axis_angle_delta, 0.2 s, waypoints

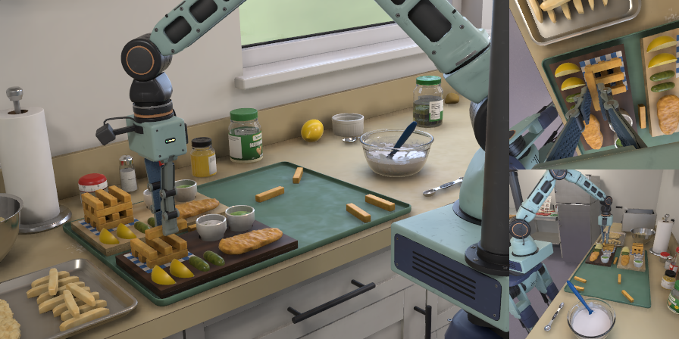R 399 399 95, 1 -1 -100, 100 9 1, 15. Base. Camera -625 804 541, 82 -47 -32, -51 -86 -6

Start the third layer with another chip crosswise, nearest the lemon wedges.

position: -0.2 0.5 -1.1; rotation: 1.00 0.04 0.04 0.4; gripper: 1.4
